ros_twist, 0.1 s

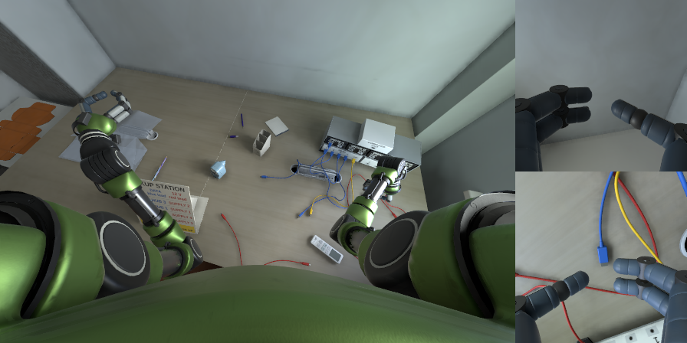R 414 -585 822, 6 4 -100, 70 71 7, 24, tips 0 -21 129, 12 21 131, -12 20 130. L 553 419 1314, 99 -9 13, 8 99 12, 20, tips 0 19 129, 12 -18 130, -12 -18 130. Base. Head 0 62. Camera 113 -17 1654, 46 1 -89, 0 -100 -1

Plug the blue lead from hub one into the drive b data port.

right_twist: {linear: {x: 0.006, y: 0.003, z: -0.008}, angular: {x: -0.08, y: -0.03, z: 0.03}}
right_gripper: {position: 0.025}
right_thumb: {thumb_x: 0.000, thumb_y: 0.000, thumb_z: 0.000}
right_index: {index_x: 0.000, index_y: 0.000, index_z: 0.000}
right_middle: {middle_x: 0.000, middle_y: 0.000, middle_z: 0.000}
left_twist: {linear: {x: 0.001, y: 0.004, z: -0.002}, angular: {x: 0.00, y: 0.00, z: 0.00}}
left_gripper: {position: 0.020}
left_thumb: {thumb_x: 0.000, thumb_y: 0.000, thumb_z: 0.000}
left_index: {index_x: 0.000, index_y: 0.000, index_z: 0.000}
left_middle: {middle_x: 0.000, middle_y: 0.000, middle_z: 0.000}
cmd_vel: {linear: {x: 0.000, y: 0.000}, angular: {z: 0.00}}
head: {pan: 0.00, tilt: 0.00}
